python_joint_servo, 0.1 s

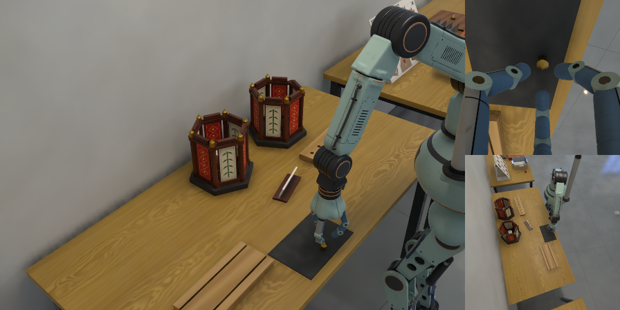R joints -68 51 104 -9 24 -83, 172 463 67, 0 0 -100, -93 36 0, 33, tips 0 -24 147, 21 12 146, -21 12 146. Torso joints 321. Base. Camera -317 1346 1069, 55 -59 -59, -75 -66 -4
arm.servo_j([-1.193, 0.889, 1.807, -0.159, 0.422, -1.440])
arm.gripper.move(0.033)
arm.move_thumb(0.000, -0.024, 0.147)
arm.move_index(0.021, 0.012, 0.146)
arm.move_middle(-0.021, 0.012, 0.146)
torso.move(0.321)
base.move(0.000, 0.000, 0.000)

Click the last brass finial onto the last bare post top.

arm.servo_j([-1.191, 0.919, 1.796, -0.164, 0.402, -1.435])
arm.move_thumb(0.000, -0.024, 0.148)
